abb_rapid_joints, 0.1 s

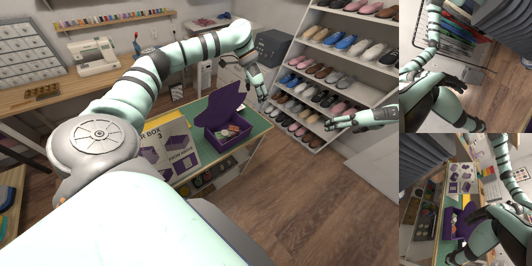R joints 66 28 -24 64 128 -119 -48, 547 -94 380, 29 18 -94, -52 86 0, 66, tips 12 0 104, 18 78 106, 3 79 105. L joints 71 56 -55 74 147 -93 -65, 531 194 378, 31 -15 -94, 43 90 0, 66, tips 13 0 105, 17 -78 105, 4 -78 106. Torso joints 448. Base. Head 41 52. Camera 49 54 714, 47 41 -79, 66 -75 0
T_ROB_R: MoveAbsJ [65.5,28.3,-23.5,64.5,128.5,-119.1,-48.1], vmax, fine, tool0;
T_ROB_R: g_MoveTo 66.2;
T_ROB_R: Set_thumb [12.2,-0.2,104.4];
T_ROB_R: Set_index [17.8,78.3,105.5];
T_ROB_R: Set_middle [3.3,78.7,105.4];
T_ROB_L: MoveAbsJ [70.8,56.2,-54.8,74.3,147.5,-92.5,-65.0], vmax, fine, tool0;
T_ROB_L: g_MoveTo 65.9;
T_ROB_L: Set_thumb [12.6,0.1,104.6];
T_ROB_L: Set_index [17.4,-78.3,105.0];
T_ROB_L: Set_middle [3.5,-78.5,105.6];
Set_torso [448.3];
Set_base [0.0,0.0,0.0];
Set_head [41.2,51.6];

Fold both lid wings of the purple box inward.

T_ROB_R: MoveAbsJ [65.6,28.2,-23.6,64.3,128.4,-119.1,-48.1], vmax, fine, tool0;
T_ROB_R: g_MoveTo 65.7;
T_ROB_R: Set_thumb [12.3,0.6,104.4];
T_ROB_R: Set_index [17.8,78.0,105.4];
T_ROB_R: Set_middle [3.4,78.9,105.4];
T_ROB_L: MoveAbsJ [70.8,56.2,-54.7,74.1,147.6,-92.8,-65.1], vmax, fine, tool0;
T_ROB_L: g_MoveTo 66.3;
T_ROB_L: Set_thumb [12.6,0.2,104.6];
T_ROB_L: Set_middle [3.5,-78.7,105.6];
Set_base [13.7,-27.5,4.1];
